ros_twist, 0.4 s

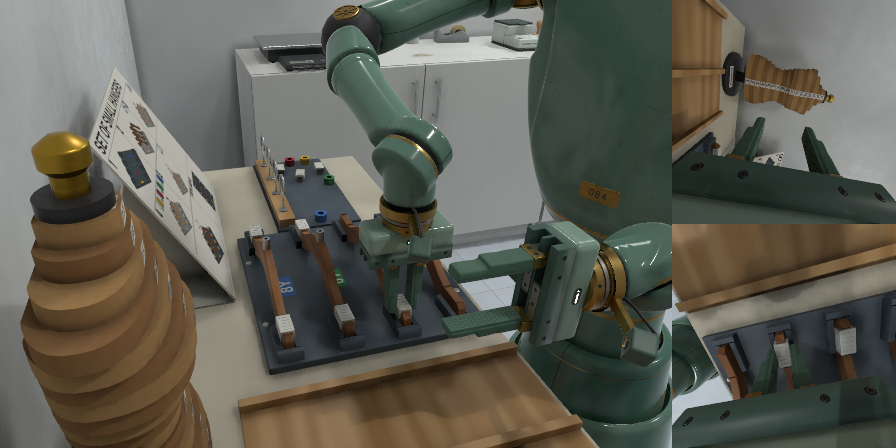R 451 -85 48, 0 0 -100, 93 -36 0, 18. L 540 78 189, 93 -36 0, 0 1 100, 52. Base. Camera 869 322 487, -53 -70 -49, -80 60 0

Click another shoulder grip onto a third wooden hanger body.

right_twist: {linear: {x: 0.000, y: -0.001, z: -0.001}, angular: {x: 0.00, y: 0.01, z: 0.00}}
right_gripper: {position: 0.030}
left_twist: {linear: {x: 0.000, y: 0.000, z: 0.000}, angular: {x: 0.00, y: 0.00, z: 0.00}}
left_gripper: {position: 0.052}
cmd_vel: {linear: {x: 0.000, y: 0.000}, angular: {z: 0.000}}
